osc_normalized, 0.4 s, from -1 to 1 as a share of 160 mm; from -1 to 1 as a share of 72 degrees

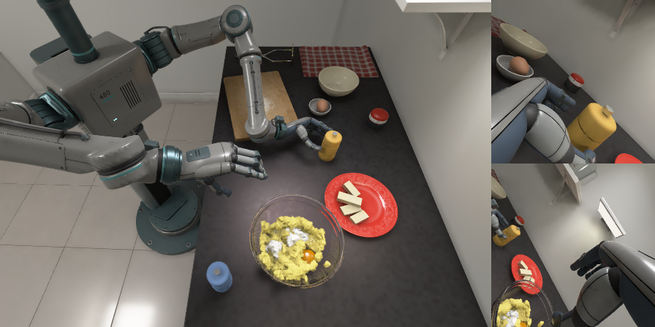R 639 -48 280, 51 24 -83, 40 79 47, 68, tips 15 6 122, 21 89 123, 4 89 123, -12 90 120, -28 90 104. L 678 334 66, 96 6 -26, 6 -100 -1, 72, tips 15 -4 122, 21 -91 123, 4 -91 123, -12 -92 120, -28 -91 104. Camera 807 -244 714, -35 44 -83, 80 60 -2

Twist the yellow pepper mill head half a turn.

[0.000, 0.000, 0.000, 0.000, 0.000, 0.000, -0.47, 0.000, 0.000, 0.000, 0.000, 0.000, 0.000, 0.000, 0.000, 0.000, 0.000, 0.000, 0.000, 0.000, 0.000, 0.000, 0.141, 0.013, -0.076, 0.000, 0.000, 0.000, -0.29, 0.001, -0.013, 0.000, 0.000, 0.023, -0.001, 0.000, 0.035, 0.000, 0.000, 0.020, 0.000, 0.000, 0.022, 0.002]
